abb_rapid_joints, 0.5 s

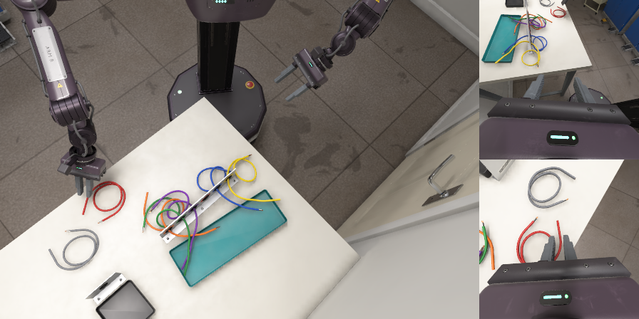R joints 96 77 -119 92 -37 -20 -59, 568 -506 49, 54 -22 -81, -37 -93 1, 16. L joints 83 92 -91 141 -36 14 -110, 369 124 187, 25 -75 -61, -95 -32 0, 60. Torso joints 696. Camera 894 -195 1136, -31 14 -94, 17 98 9
T_ROB_R: MoveAbsJ [96.1,76.7,-119.0,91.5,-36.6,-20.0,-59.1], vmax, fine, tool0;
T_ROB_R: g_MoveTo 16.1;
T_ROB_L: MoveAbsJ [83.1,92.2,-91.5,140.7,-36.0,14.0,-110.1], vmax, fine, tool0;
T_ROB_L: g_MoveTo 59.7;
Set_torso [696.5];

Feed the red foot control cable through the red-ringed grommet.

T_ROB_R: MoveAbsJ [92.5,69.3,-121.9,81.4,-30.8,-15.5,-58.1], vmax, fine, tool0;
T_ROB_L: MoveAbsJ [82.9,92.3,-91.6,140.8,-35.8,13.9,-110.4], vmax, fine, tool0;
Set_torso [698.2];
